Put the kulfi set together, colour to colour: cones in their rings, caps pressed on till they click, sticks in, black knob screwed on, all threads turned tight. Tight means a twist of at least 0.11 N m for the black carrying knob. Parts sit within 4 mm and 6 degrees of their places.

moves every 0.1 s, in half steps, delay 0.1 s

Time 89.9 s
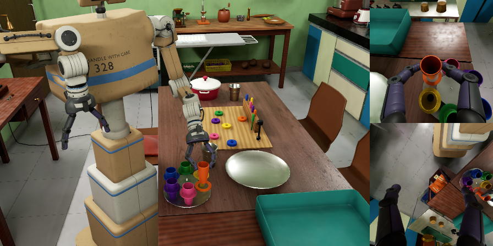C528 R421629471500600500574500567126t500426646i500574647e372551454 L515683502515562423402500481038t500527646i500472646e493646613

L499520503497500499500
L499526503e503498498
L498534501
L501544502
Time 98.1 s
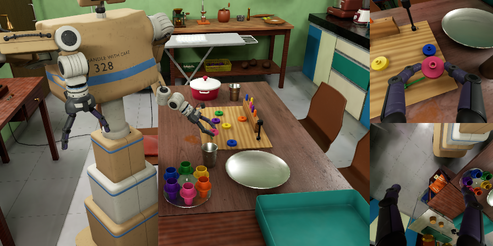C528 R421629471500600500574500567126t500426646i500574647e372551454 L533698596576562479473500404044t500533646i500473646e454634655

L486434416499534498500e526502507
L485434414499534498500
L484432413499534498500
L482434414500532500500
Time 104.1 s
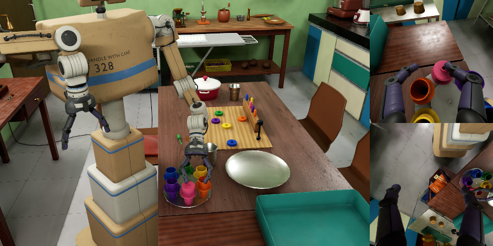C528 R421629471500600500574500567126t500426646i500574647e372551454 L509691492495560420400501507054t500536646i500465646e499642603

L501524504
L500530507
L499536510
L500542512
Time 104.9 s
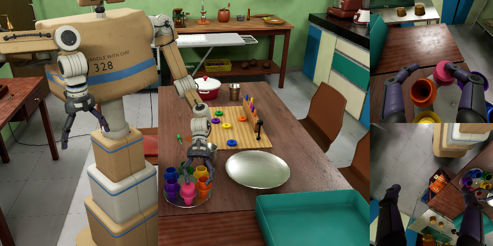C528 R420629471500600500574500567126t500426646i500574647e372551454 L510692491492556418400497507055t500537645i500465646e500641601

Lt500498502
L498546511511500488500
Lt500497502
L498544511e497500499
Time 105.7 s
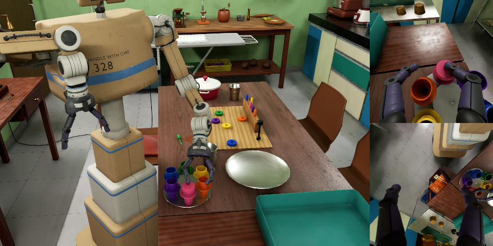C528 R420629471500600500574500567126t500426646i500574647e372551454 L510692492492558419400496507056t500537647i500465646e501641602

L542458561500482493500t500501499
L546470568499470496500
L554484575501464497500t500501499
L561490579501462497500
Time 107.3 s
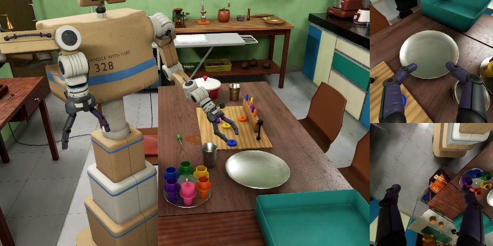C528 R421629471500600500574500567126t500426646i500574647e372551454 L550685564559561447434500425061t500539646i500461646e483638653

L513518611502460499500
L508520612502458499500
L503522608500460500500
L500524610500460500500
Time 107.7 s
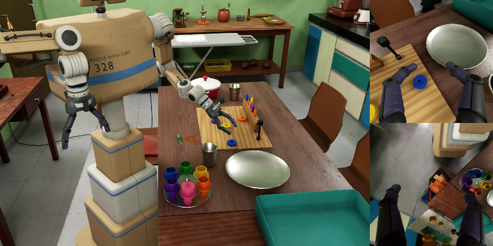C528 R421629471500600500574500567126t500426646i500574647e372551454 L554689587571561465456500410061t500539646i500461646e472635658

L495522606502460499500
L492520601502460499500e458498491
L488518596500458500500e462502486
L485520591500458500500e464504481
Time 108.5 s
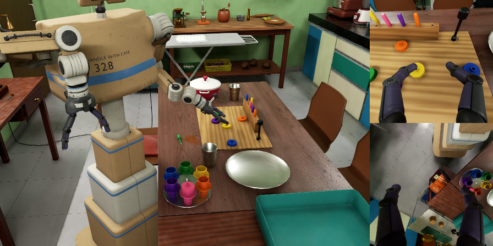C528 R421629471500600500574500567126t500426646i500574647e372551454 L550698628578561509512500401061t500539646i500461646e455634656

L468524597500460500500
L468522590500462500500
L474516567501472502500e493504490
L483508544501480502500e499504496
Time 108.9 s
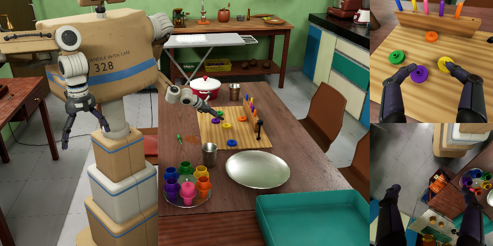C528 R421629471500600500574500567126t500426646i500574647e372551454 L544703648573561530538499407061t500539646i500461646e450634652

L492504524
L498500508500496500500
hold
hold
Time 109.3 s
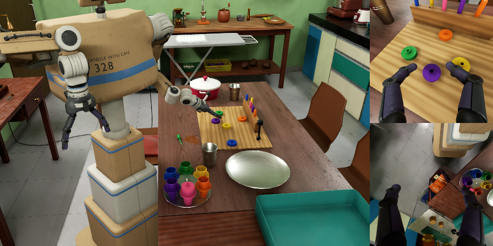C528 R421629471500600500574500567126t500426646i500574647e372551454 L542704654570562536546500411061t500539646i500461646e450634652

hold
L498498501
hold
L497500499
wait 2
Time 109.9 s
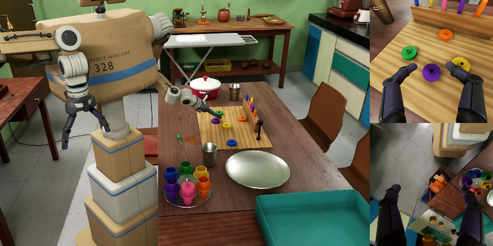C528 R421629471500600500574500567126t500426646i500574647e372551454 L541704653570562536546500411061t500539646i500461646e450634652

hold
L498508501
L497520502
L497532502
L498536501
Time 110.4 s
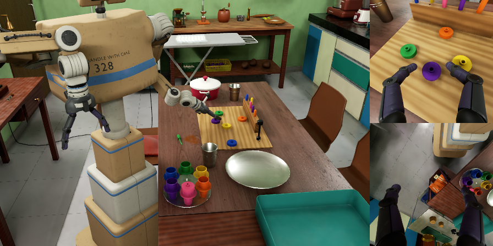C528 R421629471500600500574500567126t500426646i500574647e372551454 L541707654570562536546500411061t500539646i500461646e450635651

L498534501
L498526501t500495499i500505500
L498514501
L498506501t500495500i500505500
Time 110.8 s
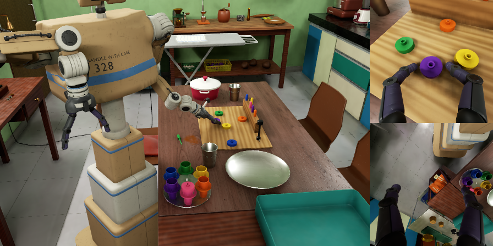C528 R421629471500600500574500567126t500426646i500574647e372551454 L541714653570561536546500411058t500537646i500463646e452637648

Lt500495500i500505500
hold
Lt500495500i500505500
Lt500495500i500505500
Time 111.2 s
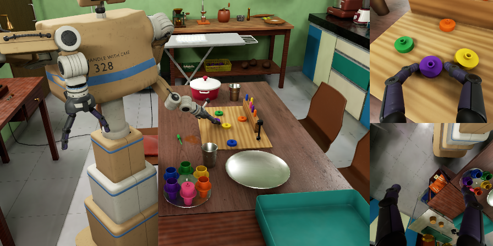C528 R420629471500600500574500567126t500426646i500574647e372551454 L541714653570561536546500411051t500535646i500467647e452637648

Lt500495500i500505500
Lt500495500i500505500
Lt500498500i500502500
Lt500494498i500509498
Lt500488497i500516496
Lt500485496i500520494
L499500503
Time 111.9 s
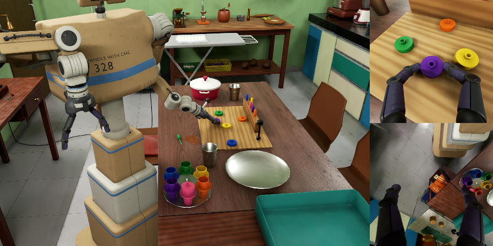C528 R421629471500600500574500567126t500426646i500574647e372551454 L541714653570561536546500411045t500532646i500471646e452637648

L500488500i500519495
L501470494
L509454477500504500500t500486497
L514450460500508500500e500494507
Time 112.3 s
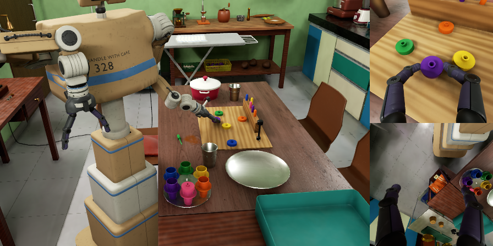C528 R421629471500600500574500567126t500426646i500574647e372551454 L542710652570562536546500411044t500531646i500471646e452637648

L518460450500520500500
L520470446500532500500
L522474435500538500500
L525474424499536498500
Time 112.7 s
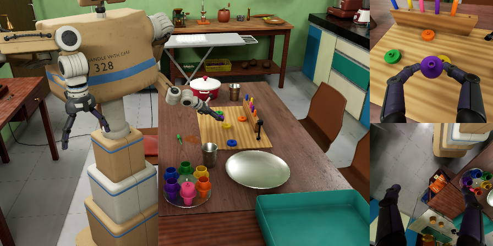C528 R421629471500600500574500567126t500426646i500574647e372551454 L545703641574562525531500405044t500531646i500471646e452635652

L525474410499538498500
L522472402499540498500e529502512
L516472399500538500500e531504511
L511472400500538500500
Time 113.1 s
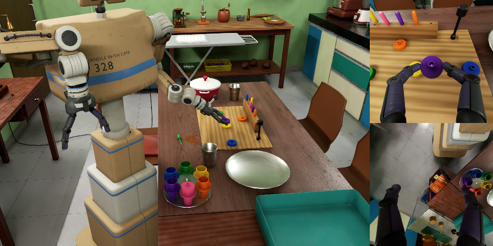C528 R421629471500600500574500567126t500426646i500574647e372551454 L551698622579562504505500400044t500531646i500471646e456635655

L507472397499538498500
L503474398497536499500
L498474394498536501500
L493474397500536500500
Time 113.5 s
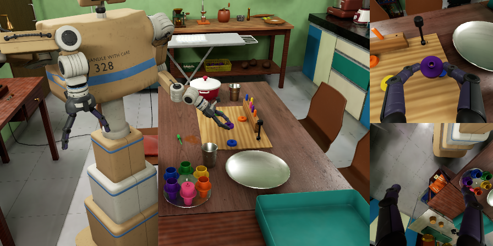C528 R421629471500600500574500567126t500426646i500574647e372551454 L552693600577561484479500402044t500531646i500471646e462636654

L487474396500536500500
L481476398498536501500e537510488
L478476400497534499500e536510486
L472476399499536498500
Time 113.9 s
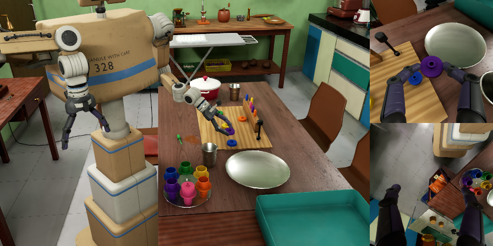C528 R421629471500600500574500567126t500426646i500574647e372551454 L549688578571562465455500410044t500531646i500471646e468639651

L467480398500536500500
L462482401498534501500
L457482401498534501500
L454484404498534501500
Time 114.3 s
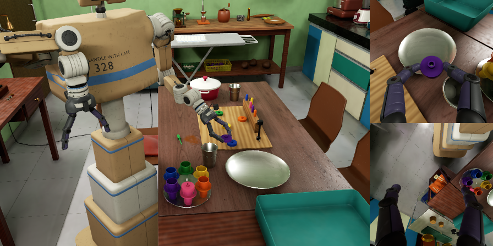C528 R421629471500600500574500567126t500426646i500574647e372551454 L542684556560561449435500424044t500531646i500471646e473642646

L450490408500532500500
L444492407500534500500e526512459
L441494412498532501500e526510459
L436498413498532501500
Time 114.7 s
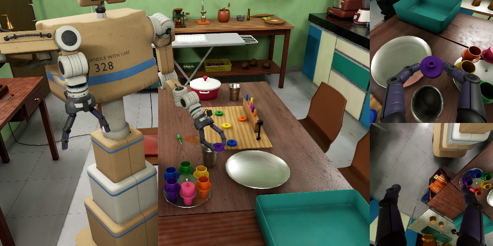C528 R421629471500600500574500567126t500426646i500574647e372551454 L531683536547562437419501441044t500531646i500471646e477645637

L432502418498532501500
L429502420500534500500
L424504423500534500500
L423504429498532501500
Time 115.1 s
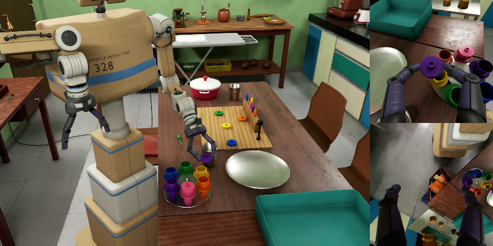C528 R421629471500600500574500567126t500426646i500574647e372551454 L517684519532562428408501461044t500531646i500471646e480647628

L416504430498532501500e509504451
L417502435500532500500
L422502443500534500500
L431502452498536501500
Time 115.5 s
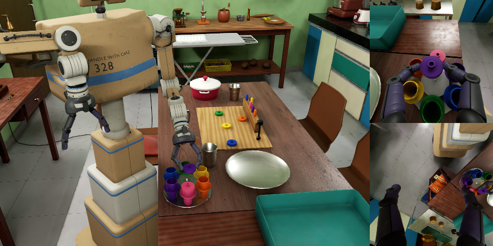C528 R421629471500600500574500567126t500426646i500574647e372551454 L500685504515562423402501482044t500531646i500471646e481648618

L439506458498528501500
L447508466501518502500
L456512473501510502500
L470514484
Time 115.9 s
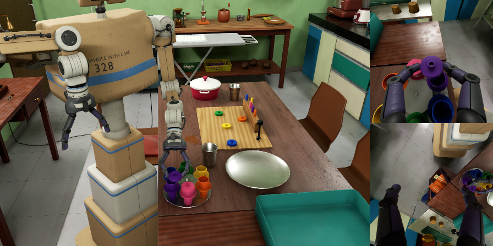C528 R421629471500600500574500567126t500426646i500574647e372551454 L487687495501562421400500499044t500531646i500471646e481647610

L487510494
L494502499
hold
hold
hold
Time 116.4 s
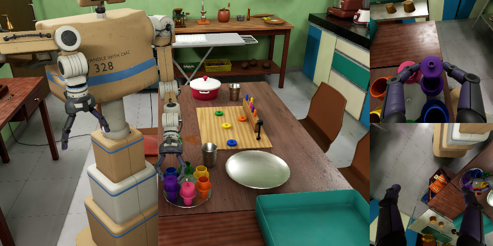C528 R420629471500600500574500567126t500426646i500574647e372551454 L485689493500562421400500500044t500531646i500471646e480647607

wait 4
L502496503
hold
hold
L501498504
hold
L499498506
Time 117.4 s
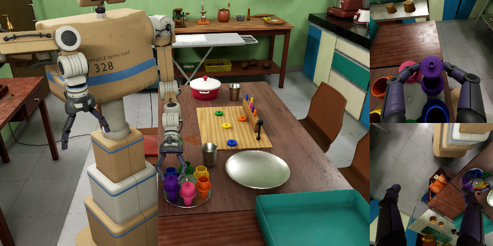C528 R420629471500600500574500567126t500426646i500574647e372551454 L485689493500562421400500500044t500531646i500471646e480647607

L500500514497500499500
L501506528
L503512534497500502500
L502514532497500502500
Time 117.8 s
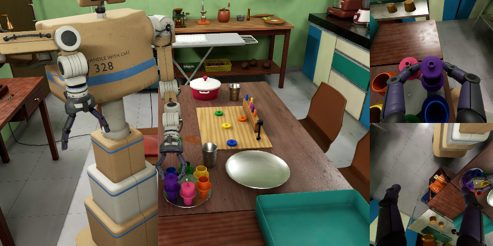C528 R420629471500600500574500567126t500426646i500574647e372551454 L485690497500561421400500500044t500531646i500471646e480648610

L500516522
L500516512
L501516504
L501514502
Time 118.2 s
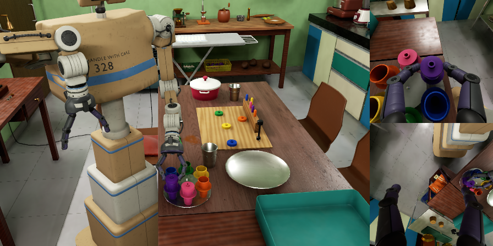C528 R420629471500600500574500567126t500426646i500574647e372551454 L485694500500560420400499500044t500531646i500471646e479648614

L501512502
L499510503
L499506503
hold
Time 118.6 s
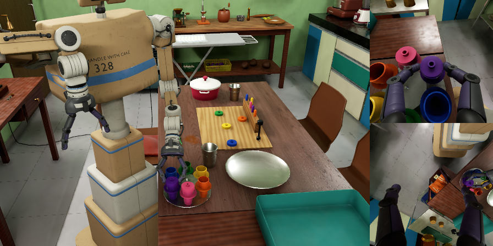C528 R420629471500600500574500567126t500426646i500574647e372551454 L485697500500560420400500500044t500531646i500471646e479648613

hold
Lt500490498i500515496
Lt500497499i500505499
Lt500501500i500499500
Lt500503500i500497500
Lt500504500i500496500
hold
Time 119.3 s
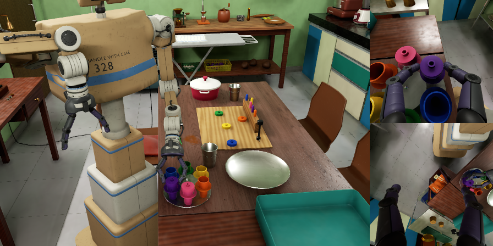C528 R420629471500600500574500567126t500426646i500574647e372551454 L485697500500560420400500500048t500533646i500468646e479648613

Lt500501500
Li500498500
L499494503
L499484503e510498501
L504472502t500501500
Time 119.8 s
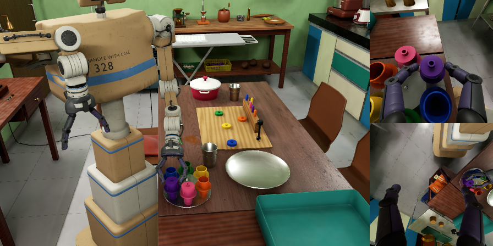C528 R420629471500600500574500567126t500426646i500574647e372551454 L485697500500560420400499500053t500535646i500466646e479648613

L521468503
L537468502
L543478503
L537492502
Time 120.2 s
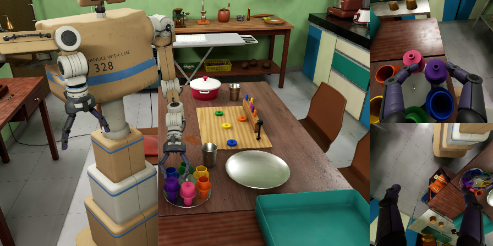C528 R420629471500600500574500567126t500426646i500574647e372551454 L489691500500560420400499500054t500536646i500465646e483647614

L521506503
L507516503
L501520504
L500526507
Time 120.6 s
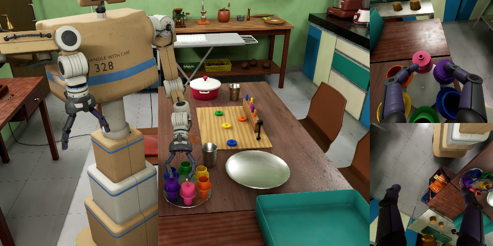C528 R421629471500600500574500567126t500426646i500574647e372551454 L494692500499559420400499500054t500536646i500465646e485647613

L500530507
L500536507t500500501
L500538507t500500502
L501540509
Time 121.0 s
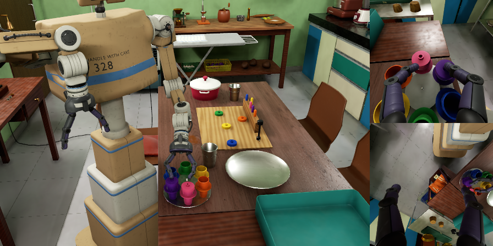C528 R420629471500600500574500567126t500426646i500574647e372551454 L494692500498557418400497500054t500536645i500465646e486647613

hold
Lt500500502
Lt500500502
Lt500500503
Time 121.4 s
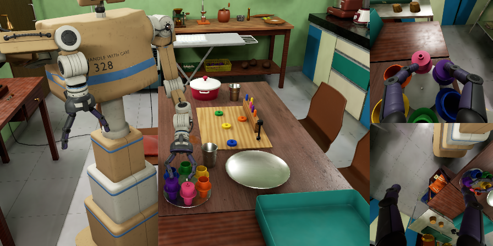C528 R420629471500600500574500567126t500426646i500574647e372551454 L494692500497557418400495501054t500536645i500465646e486647613

L500536507
L500524507
L502508511t500503502i500496501
L520484523507498488500t500504501
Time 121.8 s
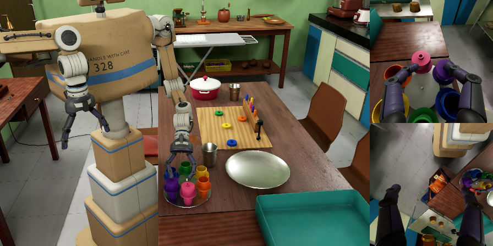C528 R420629471500600500574500567126t500426646i500574647e372551454 L494692500497557418400495501054t500536647i500465646e486647613

L540464539503494491500t500504500
L552456547501482494500t500501499
L557466551502472496500t500500498e495498544
L566474557501466497500e491498544
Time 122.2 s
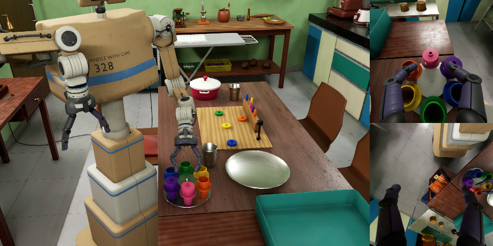C528 R421629471500600500574500567126t500426646i500574647e372551454 L501687506503560420400498495062t500540648i500462647e487647620

L575480564499464498500e492496546
L577482571500464500500
L575482575500466500500
L573482579502466499500
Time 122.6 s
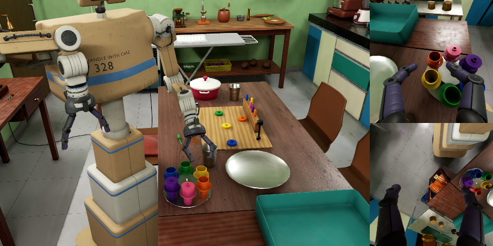C528 R421629471500600500574500567126t500426646i500574647e372551454 L516682519523560423404499471061t500540646i500462647e485646630

L570482581502466499500
L566482586500466500500
L562486588500464500500
L560492592499464498500e480486542
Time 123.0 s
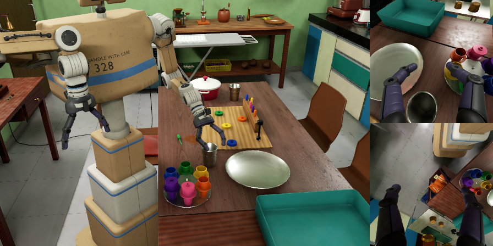C528 R421629471500600500574500567126t500426646i500574647e372551454 L531679536539561431414499449061t500540646i500462647e483644640

L556498593501464497500e479486537
L551506596502464499500e474486534
L546516596502464499500e467488526
L539522596500466500500e465490523
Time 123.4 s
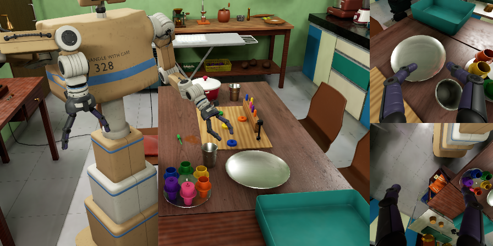C528 R421629471500600500574500567126t500426646i500574647e372551454 L543679555556561443429499429061t500540646i500462647e478640649

L534526597500466500500e464492518
L531530599500464500500e465492513
L528530599502464499500
L523530602502464499500
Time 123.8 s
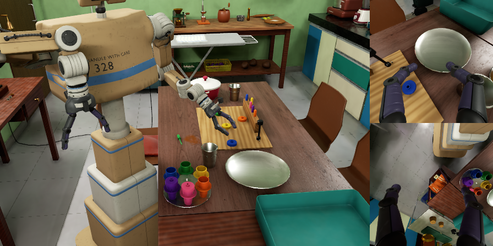C528 R421629471500600500574500567126t500426646i500574647e372551454 L551684576567561458448498414061t500540646i500462647e471638654

L518530601502464499500
L513530597501462502500
L509528594501462502500
L505528592502462499500
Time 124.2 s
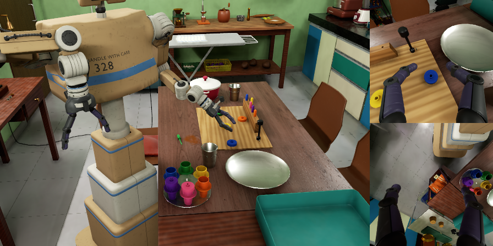C528 R421629471500600500574500567126t500426646i500574647e372551454 L555691597576561477472499404061t500540646i500462647e464637655

L500530595502462499500
L496532600500462500500e480502491
L493532600501464502500e488500496
L493530595501466502500
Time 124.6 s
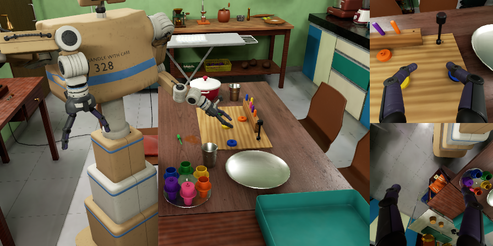C528 R421629471500600500574500567126t500426646i500574647e372551454 L556697617579561498498499400061t500540646i500462647e459637653

L491528589502468499500
L493522569502474499500
L493514545500482500500
L497504521
